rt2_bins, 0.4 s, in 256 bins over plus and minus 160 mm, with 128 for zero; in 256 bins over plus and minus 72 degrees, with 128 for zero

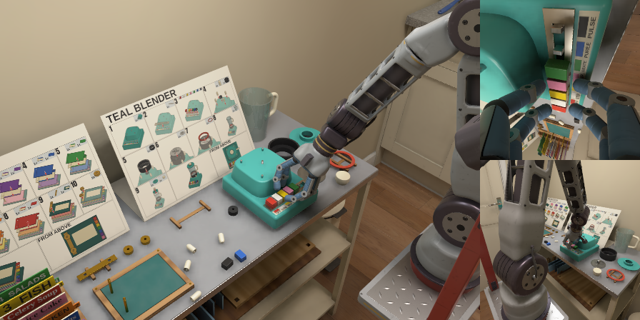R 701 160 84, 27 45 -85, -95 2 -30, 35, tips 18 -26 147, 18 25 147, -18 19 145, -18 -19 145. Base. Camera 139 881 924, 56 -54 -63, -68 -73 2

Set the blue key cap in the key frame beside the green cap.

0 124 129 142 126 127 131 186 128 129 128 128 128 128 128 129 128 128 127 128 128 128 128
